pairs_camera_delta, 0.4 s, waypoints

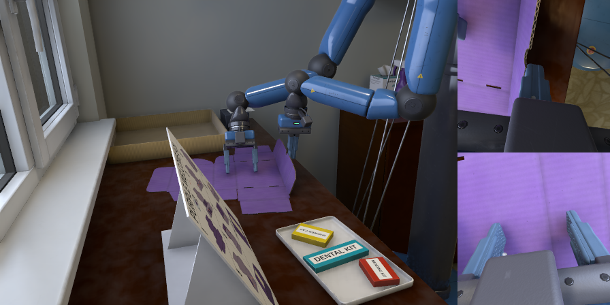R 42 54 1252, 6 99 -14, -100 6 -1, 79. L 199 4 1213, -2 93 36, 100 0 3, 0. Base. Camera 503, -5 -94 -34

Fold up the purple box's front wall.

R: position x=+2 y=+4 z=+1 rotation rx=+0.1 ry=+0.3 rz=-0.3 grip=+1 | L: position x=-40 y=+10 z=-3 rotation rx=+3.9 ry=-4.4 rz=+9.7 | base forward=+0 left=+0 turn_left=+0.0
